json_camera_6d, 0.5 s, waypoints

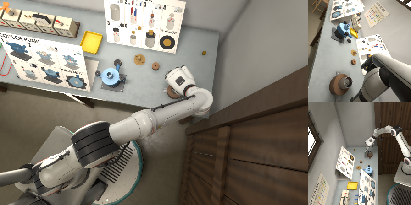R 122 -95 1014, 20 -2 98, -64 -76 11, 97, tips 21 -15 175, 21 144 178, 9 62 105, -14 57 94, -30 55 85. Camera 1114, 1 -21 -98
{"arm": {"position": [0.122, -0.095, 1.014], "rotation": [-0.738, 0.654, 0.167, -0.644, -0.756, 0.114], "gripper": 0.097, "thumb": [0.021, -0.015, 0.175], "index": [0.021, 0.144, 0.178], "middle": [0.009, 0.062, 0.105], "ring": [-0.014, 0.057, 0.094], "little": [-0.030, 0.055, 0.085]}}

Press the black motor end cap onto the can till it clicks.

{"arm": {"position": [0.060, -0.131, 1.018], "rotation": [-0.647, 0.757, 0.091, -0.750, -0.654, 0.100], "gripper": 0.069, "thumb": [0.021, 0.005, 0.176], "index": [0.021, 0.124, 0.178], "middle": [0.009, 0.062, 0.105], "ring": [-0.014, 0.057, 0.094], "little": [-0.030, 0.055, 0.085]}}
